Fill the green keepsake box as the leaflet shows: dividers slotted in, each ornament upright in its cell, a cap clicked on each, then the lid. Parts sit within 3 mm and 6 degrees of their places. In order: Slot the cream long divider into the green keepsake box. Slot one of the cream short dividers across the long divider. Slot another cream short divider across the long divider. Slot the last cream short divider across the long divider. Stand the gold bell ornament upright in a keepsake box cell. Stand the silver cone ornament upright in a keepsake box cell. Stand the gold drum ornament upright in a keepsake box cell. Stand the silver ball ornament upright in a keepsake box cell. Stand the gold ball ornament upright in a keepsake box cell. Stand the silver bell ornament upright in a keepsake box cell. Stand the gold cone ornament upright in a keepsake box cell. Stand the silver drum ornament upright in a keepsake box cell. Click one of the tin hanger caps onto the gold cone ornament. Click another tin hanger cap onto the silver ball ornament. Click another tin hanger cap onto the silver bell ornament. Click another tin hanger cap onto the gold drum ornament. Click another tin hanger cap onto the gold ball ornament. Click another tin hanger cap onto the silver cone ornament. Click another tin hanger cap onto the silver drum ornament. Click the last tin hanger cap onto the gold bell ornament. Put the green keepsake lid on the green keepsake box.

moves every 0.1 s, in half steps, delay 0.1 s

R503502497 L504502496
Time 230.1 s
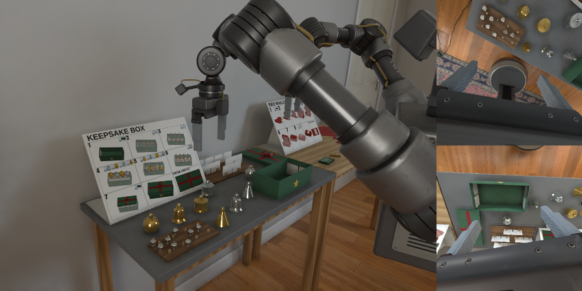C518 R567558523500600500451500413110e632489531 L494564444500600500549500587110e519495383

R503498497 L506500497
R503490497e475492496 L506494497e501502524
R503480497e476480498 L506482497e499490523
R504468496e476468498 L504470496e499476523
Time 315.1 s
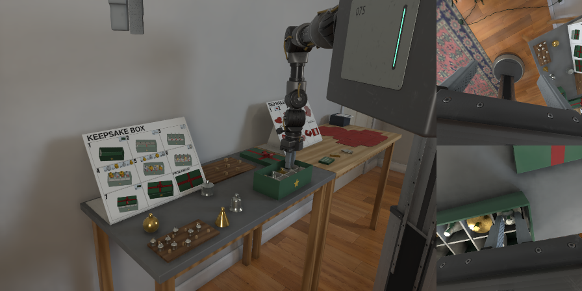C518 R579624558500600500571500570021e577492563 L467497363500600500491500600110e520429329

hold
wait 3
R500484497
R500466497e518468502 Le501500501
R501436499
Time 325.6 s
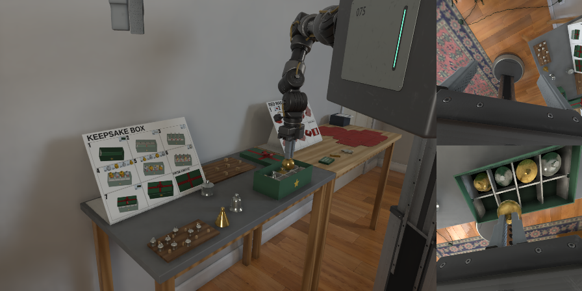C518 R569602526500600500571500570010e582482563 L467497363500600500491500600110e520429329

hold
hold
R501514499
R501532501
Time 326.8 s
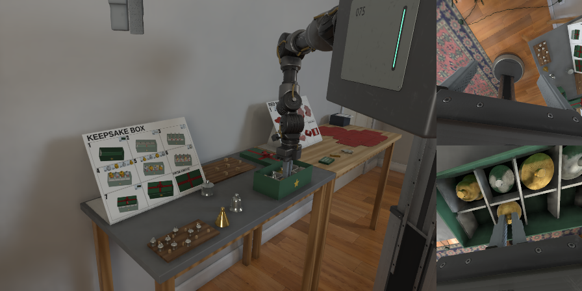C518 R569624526500600500571500570010e570500562 L467497363500600500491500600110e520429329

R501500499499500501511
R501500499500500500500
R501500499
hold
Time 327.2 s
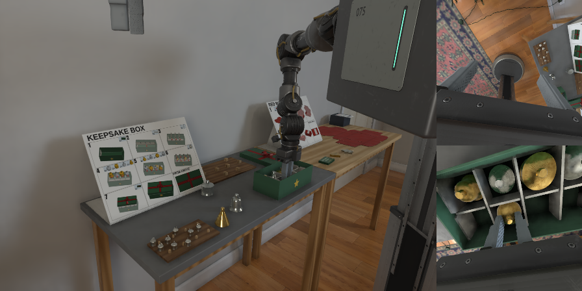C518 R569624526500600500571501570021e569500562 L467497363500600500491500600110e520429329

hold
R500486497
R501468499
R501440499
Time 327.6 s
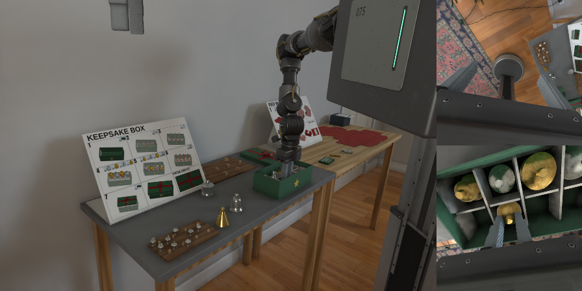C518 R569624526500600500571500570021e570500562 L467497363500600500491500600110e520429329

R500418497
R486406485500504500500
R468412472500508500507e537454504
R441446452500516500500
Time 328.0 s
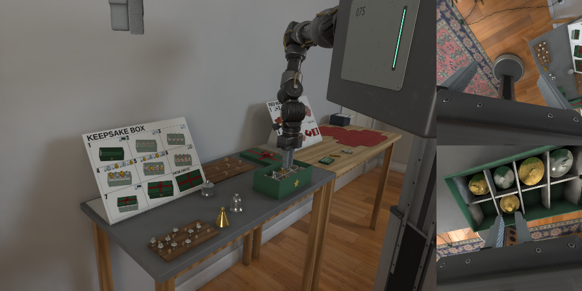C518 R568609525500600500572500570021e577488563 L467497363500600500491500600110e520429329

R421486437500522500500
R409512429500524500500
R405518428501526499500e383582472
R406518426501526499500
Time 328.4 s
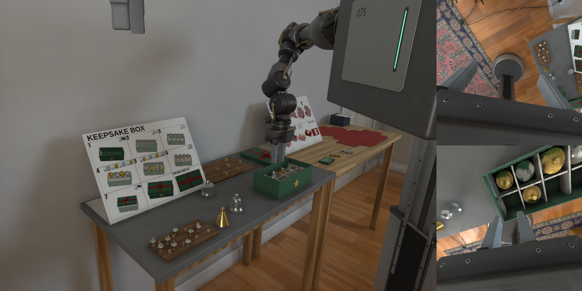C518 R554603514499600499580501560028e569494562 L468497363500600500491500600110e521429330

R406516424500526500500
R412516424500524500500
R409514424500524500500
R414514430503524500500 L502500496
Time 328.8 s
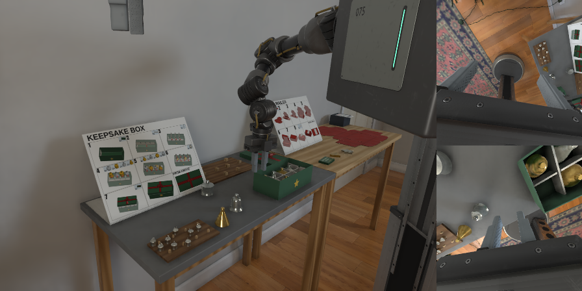C518 R535607500500600499590501545028e546508553 L467497363500600500491500600110e520429329

R425514438501522499500
R445510453500516500500e441516454
R465506472499510501500
R486502488
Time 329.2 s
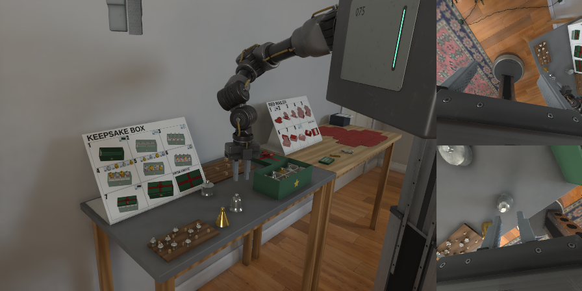C518 R520609488501600500595500532028e530514542 L467497362500600500491500600110e520429329

R499500496501502501500
hold
R501498499500500500500
hold
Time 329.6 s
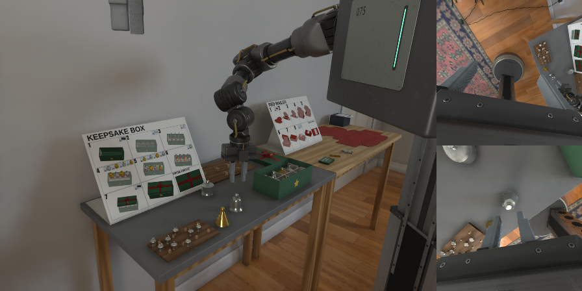C518 R517610486500600500596500529028e527515540 L467497363500600500491500600110e520429329

hold
R503514500
R503532500
R503554500
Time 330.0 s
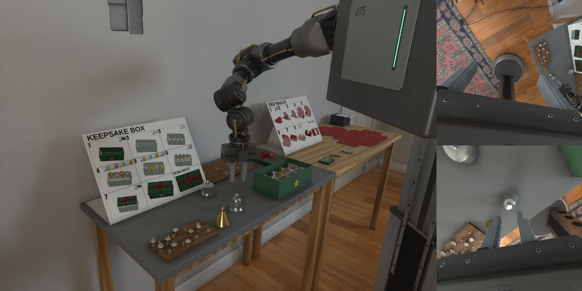C518 R517611486500600500596500529028e528515540 L467497363500600500491500600110e520429329

R499566499
R501558499
R501540499
R501518499
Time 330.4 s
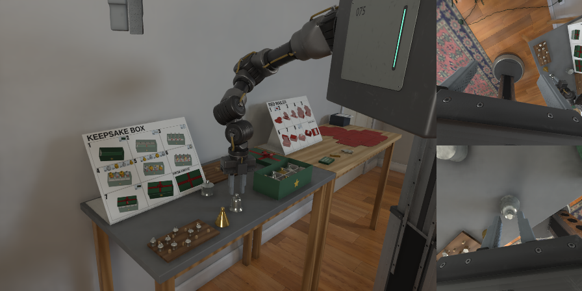C518 R517623486500600500596500529028e529521538 L467497363500600500491500600110e520429329

hold
hold
R501498499500500500471
hold
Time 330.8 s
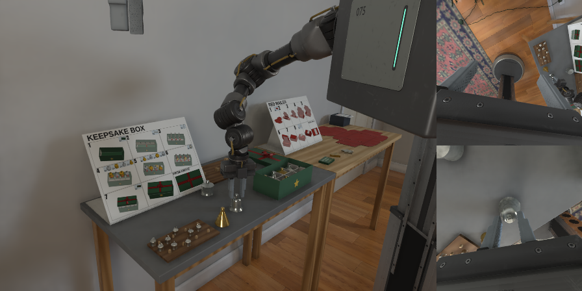C518 R517625486500600500596500529028e529523538 L467497363500600500491500600110e520429329

R501500499
hold
hold
hold
hold
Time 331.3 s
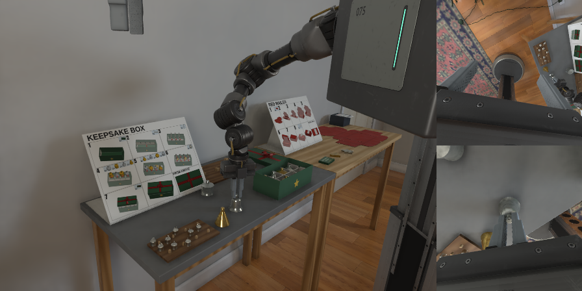C518 R517625486500600500596500529011e529523538 L467497363500600500491500600110e520429329

hold
R501486499
R503468500
R504438502
R511414506e498450521
R525400518e508436531
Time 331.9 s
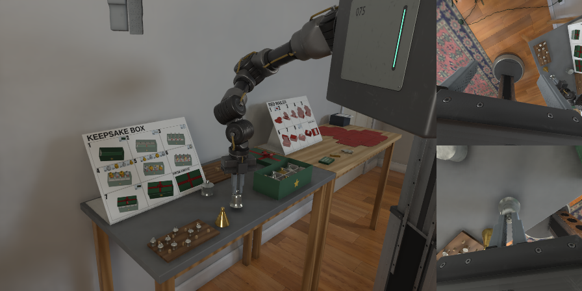C518 R517619486500600500596500529011e529520539 L467497363500600500491500600110e520429329

R540400531
R561416550500504500500
R577440562500506500500
R590468572500508500500
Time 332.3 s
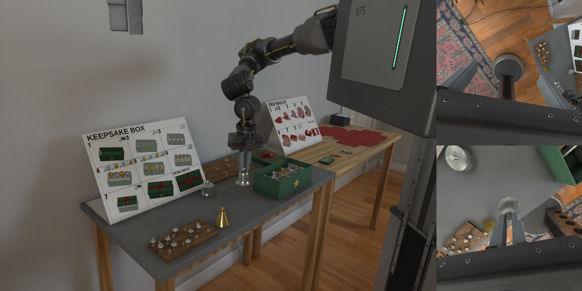C518 R524600492500600500596501528011e535507548 L467497362500600500491500600110e520429329

R595488575501506499500
R595504575501506499500
R595510575500506500500
R594512574500506500500
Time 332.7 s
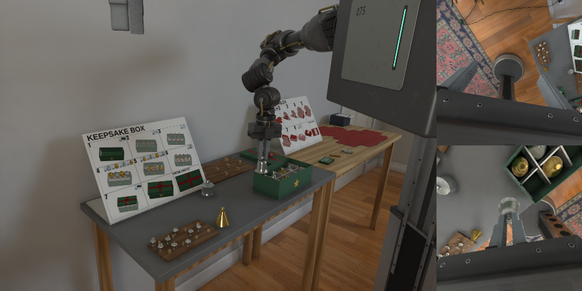C518 R543597507500600500597500524011e557499559 L467497363500600500491500600110e520429329

R594512574500506500500
R593514575500506500500
R593512575499506501500e592436501
R588512571499506501500e579446497
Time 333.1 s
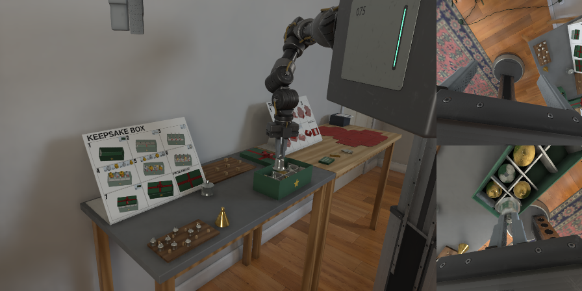C518 R561600522500600500598500519011e579485563 L467497363500600500491500600110e520429329

R579510560500506503500e562462493
R558508544
R537504528500502500500
R517502512
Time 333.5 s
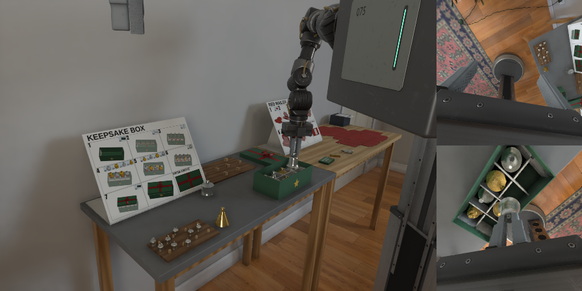C518 R576602534499600500599501516011e592476563 L468497363500600500491500600110e520429329

hold
hold
R501498499
hold
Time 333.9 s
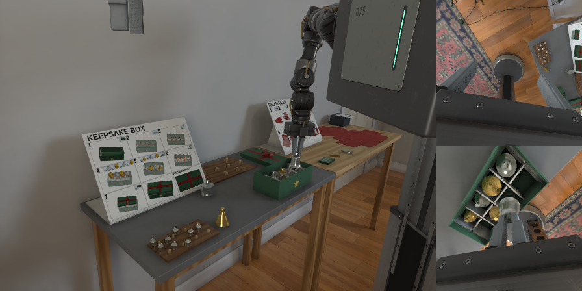C518 R579602536500600499599500515011e593476562 L467497363500600500491500600110e520429329

R501506499
R500522500
R500542500e452534507
R499558499e431554505
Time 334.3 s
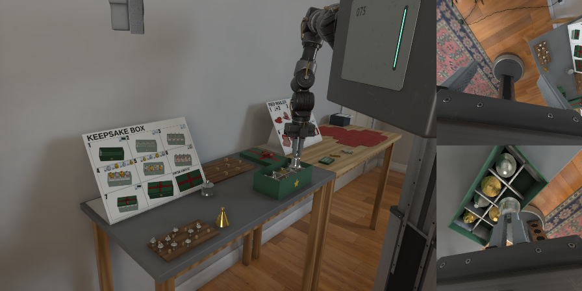C518 R579604537500600499599500515011e592477563 L468497363500600500491500600110e520429329

R501570499501500499500e423568503
R499572499e434574499
R500562497
R503546497
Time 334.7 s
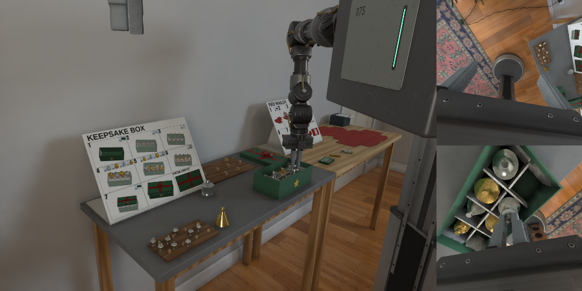C518 R579618537500600500599500515011e578489563 L467497363500600500491500600110e520429329

R503526497
hold
R501500499501500501515
R500500500500500500510
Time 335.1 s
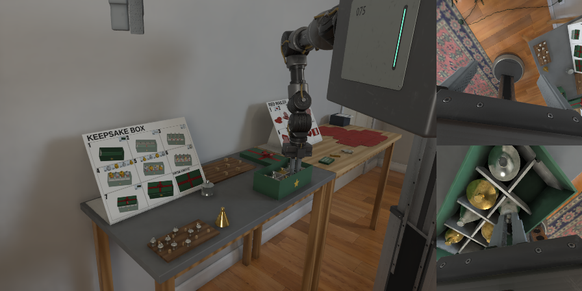C518 R579624537500600500599500515011e573496563 L467497363500600500491500600110e520429329

hold
hold
R501500499
hold
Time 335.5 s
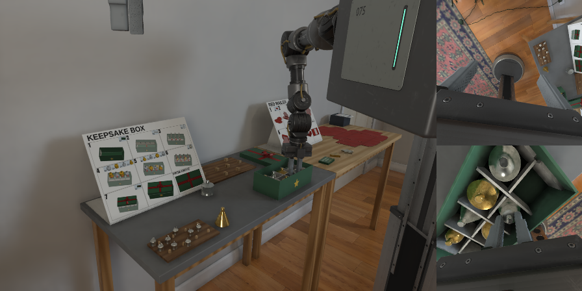C518 R579624537500600500599500515021e573496563 L467497363500600500491500600110e520429329

hold
hold
R500486497
R501468499
R501438499
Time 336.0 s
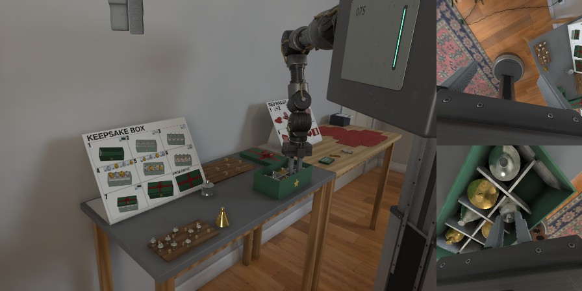C518 R579624537500600500599500515021e574495563 L467497363500600500491500600110e520429329

R499414496
R485402481e550412500
R467410462500500500507e533432497
R444446440
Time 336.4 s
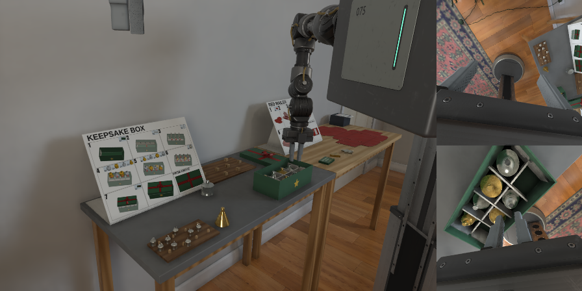C518 R577606535500600500599500515021e582481563 L468497363500600500491500600110e520429329

R424484423
R413508414
R412512412
R414512411
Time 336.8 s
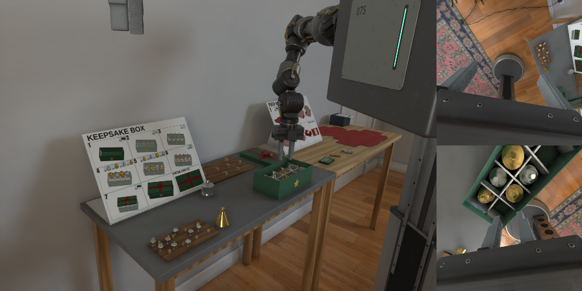C518 R562603520500600500599500515028e578484563 L467497363500600500491500600110e520429329

R416510411
R416510411
R415510413
R414510411
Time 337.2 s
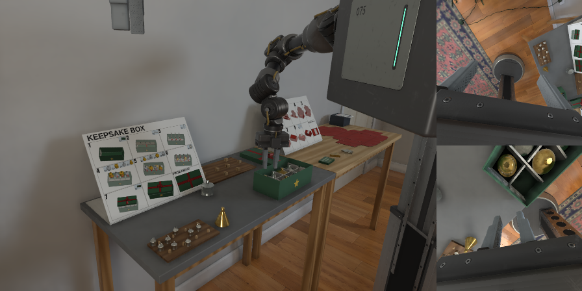C518 R545605503500600499599500515028e559504559 L468497363499600500491500600110e520429329

R416510411e379562424
R418512413e379540419
R418510413e378518411
R418510413e387504409
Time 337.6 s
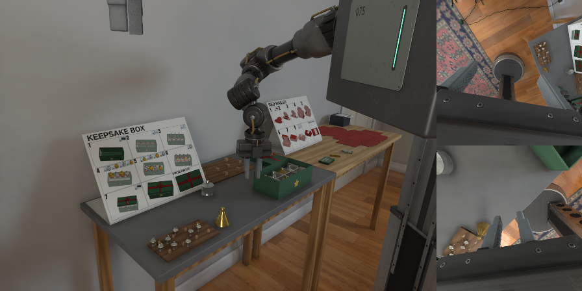C518 R530607487500600500599500515028e535517544 L467497363500600500491500600110e520429329

R418510413e398496406
R423510418e415492413
R430508426
R449504446
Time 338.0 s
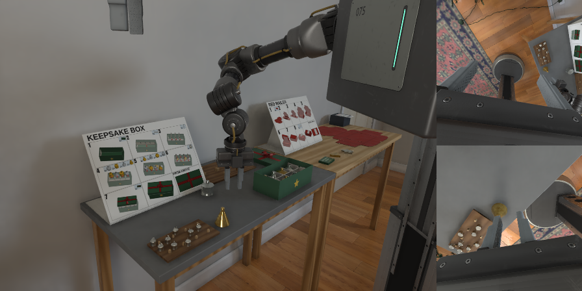C518 R511609468500600500599500515028e514517526 L467497363500600500491500600110e520429329

R468502467
R486500485
hold
hold
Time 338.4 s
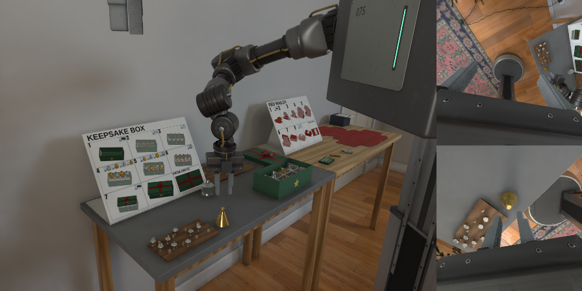C518 R505610462501600500599499515028e508517518 L467497363500600500491500600110e520429329

R501500499
R501500499
R501508499
R501520501
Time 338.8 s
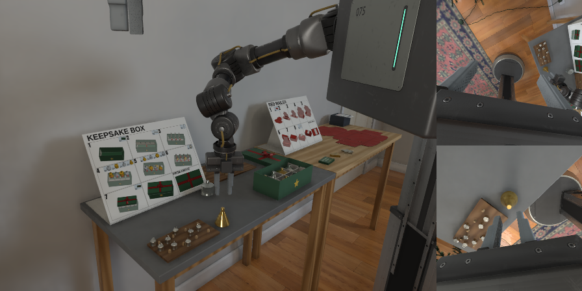C518 R505610462500600500599500515028e508517518 L467497363500600500491500600110e520429329

R501540501501500501500
R503562500
R503566500
R501550499
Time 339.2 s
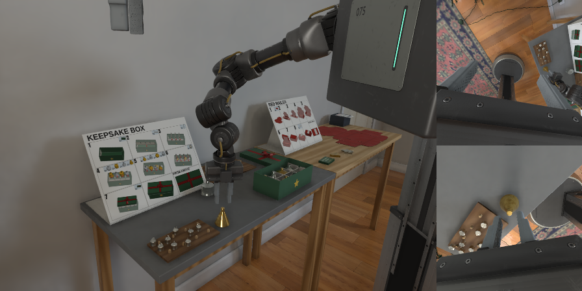C518 R505620462500600501599500515028e509522517 L467497363500600500491500600110e520429329

R501528499
hold
hold
hold
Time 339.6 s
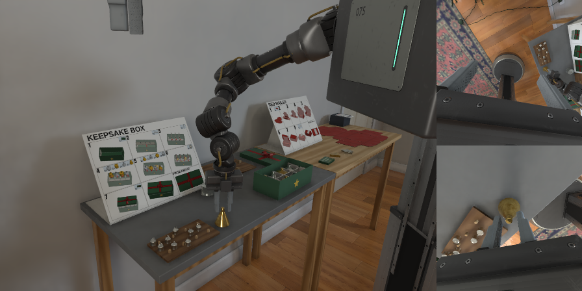C518 R505625462500600501599500515028e511527516 L467497363500600500491500600110e520429329

R500498500499500501472
R500500497
R501500499500500500500
hold
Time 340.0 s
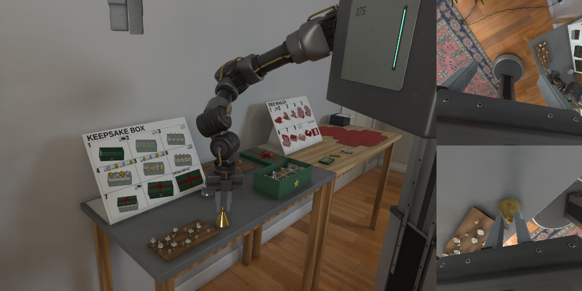C518 R505625462499600500599501515013e511527516 L467497363500600500491500600110e520429329

hold
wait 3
R501486499
R503470500
R510444507e492464515
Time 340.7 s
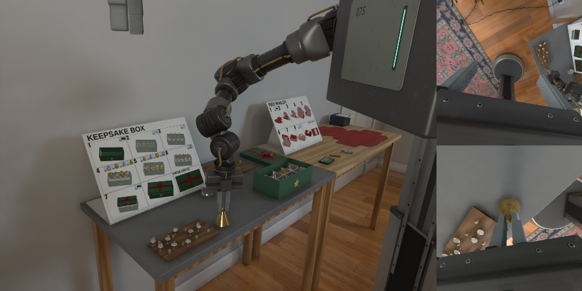C518 R505624462500600500599500515010e511526516 L467497363500600500491500600110e520429329

R521422516e495452527
R536414535e506444544
R554420554e515436557
R570440569e531442567
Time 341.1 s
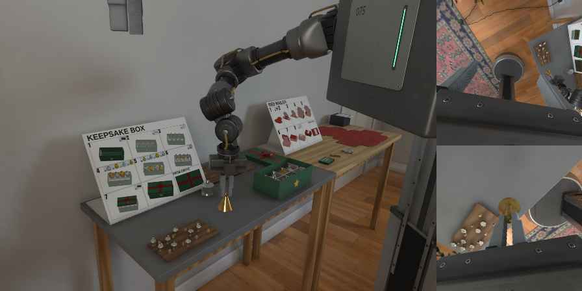C518 R507613464499600500599501515010e511518522 L467497363500600500491500600110e520429329

R580460576e552460575
R585480582e574478581
R585492582e588484585
R585500582
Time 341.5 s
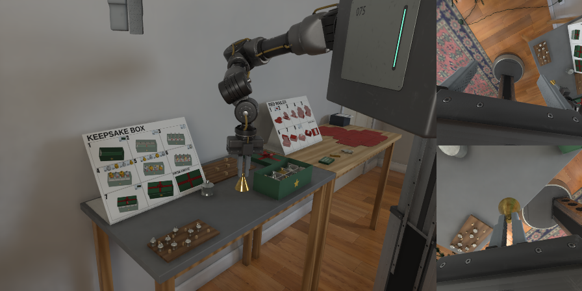C518 R523601481499600500599501515010e521509537 L467497363500600500491500600110e520429329

R587500583
R587500583
R584500583
R585500585
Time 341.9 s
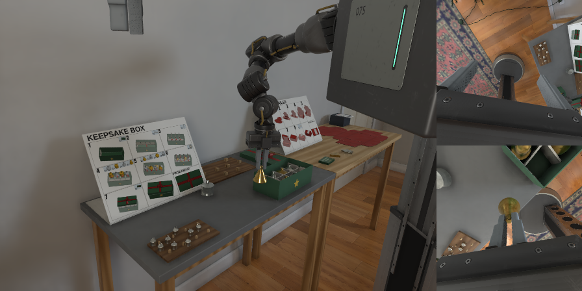C518 R538601495500600500599500515010e543505553 L467497363500600500491500600110e520429329

R584500583
R585500582
R582500582
R584498583
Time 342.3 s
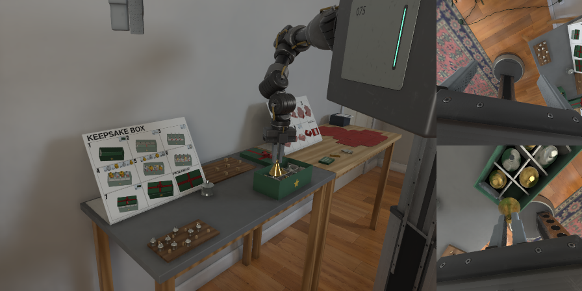C518 R555602512500600500599500515010e571493563 L467497363500600500491500600110e520429329

R584498583e593430500
R585500582e582442494
R584500580
R577500576
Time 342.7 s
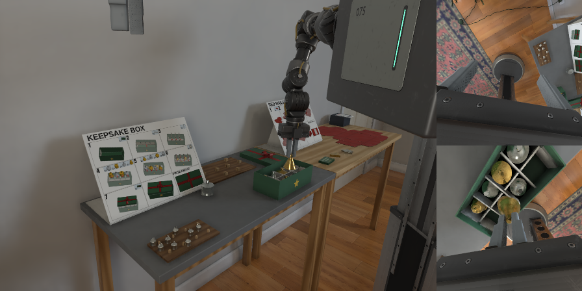C518 R574602531500600500599500515010e590479563 L467497363500600500491500600110e520429329

R570500569
R551500548
R533498529
R515498513
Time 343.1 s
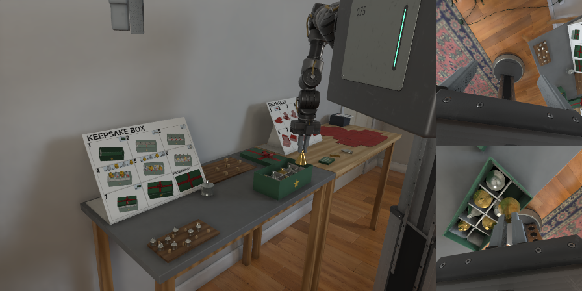C518 R588602545499600500599501515010e598472561 L467497363500600500491500600110e520429329

hold
hold
hold
R501514499
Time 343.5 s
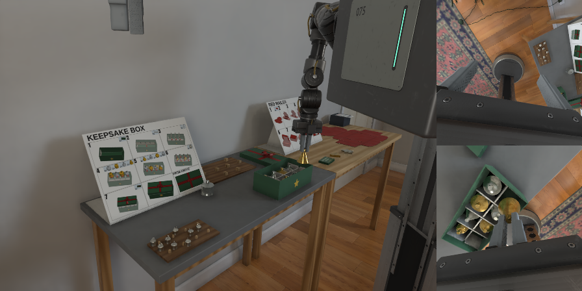C518 R590602547500600500599500515010e599471561 L467497363500600500491500600110e520429329

R501532501
R500552500e436550514
R499566501e413568513
R499574499e408582507
